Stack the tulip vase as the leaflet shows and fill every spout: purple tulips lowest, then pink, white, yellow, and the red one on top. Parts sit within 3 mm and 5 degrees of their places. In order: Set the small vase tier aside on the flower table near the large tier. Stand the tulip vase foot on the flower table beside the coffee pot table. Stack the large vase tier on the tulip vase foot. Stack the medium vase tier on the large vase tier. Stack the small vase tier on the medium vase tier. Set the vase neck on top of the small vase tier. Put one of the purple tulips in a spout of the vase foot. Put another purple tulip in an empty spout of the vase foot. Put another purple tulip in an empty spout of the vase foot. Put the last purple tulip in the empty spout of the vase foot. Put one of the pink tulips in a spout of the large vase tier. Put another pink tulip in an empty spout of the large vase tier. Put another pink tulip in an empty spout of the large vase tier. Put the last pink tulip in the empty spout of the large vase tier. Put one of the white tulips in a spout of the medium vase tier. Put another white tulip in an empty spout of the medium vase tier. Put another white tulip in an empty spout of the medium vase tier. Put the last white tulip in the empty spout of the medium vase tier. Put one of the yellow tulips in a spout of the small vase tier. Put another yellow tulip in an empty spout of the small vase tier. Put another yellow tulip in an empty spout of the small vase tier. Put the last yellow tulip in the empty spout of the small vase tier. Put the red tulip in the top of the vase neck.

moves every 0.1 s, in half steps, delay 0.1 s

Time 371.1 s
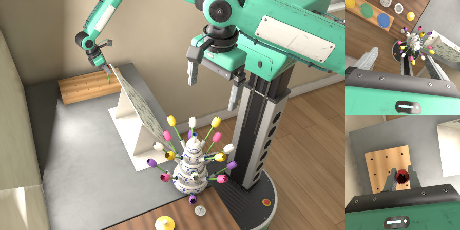C543 R424733575536591521540506409025e460624608 L524616385500600500432500573110e612583360

R533418483500500498497
R549420475499500498496
R564422466498500500509
R572426460500498500497
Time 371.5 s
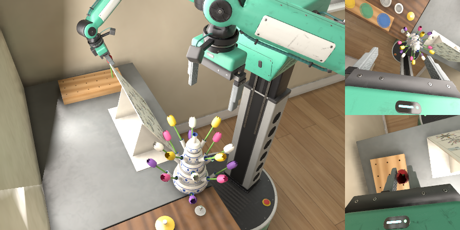C543 R431717571536591521540505409024e467620616 L524616385500600500432500573110e612583360

R573430452500498498500
R573436444499498498496e512502511
R569440438499498498509e501504502
R564444431e490504489
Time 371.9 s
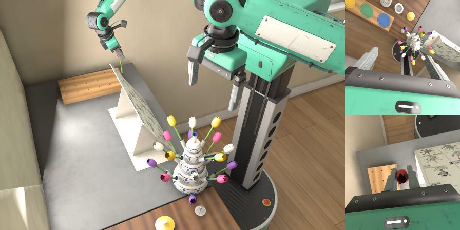C543 R446703560536591521542505409023e474619621 L524616385500600500432500573110e612583360

R562450424500498498497e477502478
R557454417499498498509e463504466
R552458412
R547462409498498500500
